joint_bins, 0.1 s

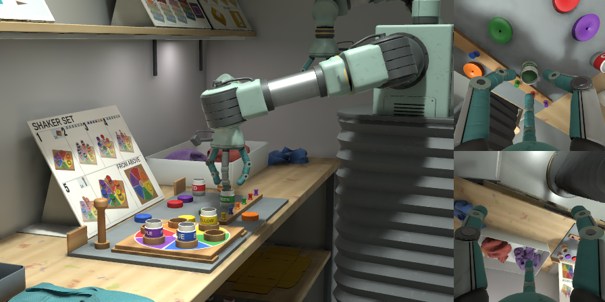R joints -27 133 28 115 -81 84 105, 408 -326 306, 0 0 -100, 0 100 0, 142, tips 0 -82 147, 71 41 147, -71 41 147. L joints 72 32 -79 101 -143 115 22, 488 140 79, 0 0 -100, 99 -13 0, 51, tips 0 34 146, 29 -17 146, -29 -17 146. Torso joints 398. Base. Camera -368 1642 447, 49 -86 -16, -87 -50 0

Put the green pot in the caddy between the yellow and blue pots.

128 128 128 128 128 128 128 255 128 128 128 128 128 128 128 128 128 125 128 127 126 127 125 128 92 128 128 128 128 128 128 128 128 128 128 128 128 128
